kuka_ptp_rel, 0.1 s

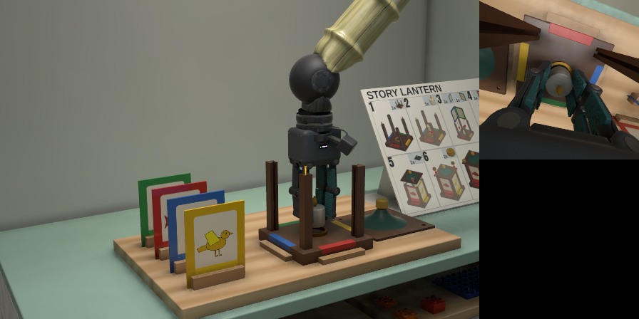R joints 141 8 31 112 -38 -43 74, 655 -19 92, 0 0 -100, 39 92 0, 35. Torso joints 500. Camera 73 886 430, 62 -75 -22, -77 -64 -3

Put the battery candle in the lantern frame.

PTP_REL {A1 -0.13, A2 -0.03, A3 -0.04, A4 0.03, A5 -0.14, A6 0.14, A7 -0.16}
GRIP(26.3)
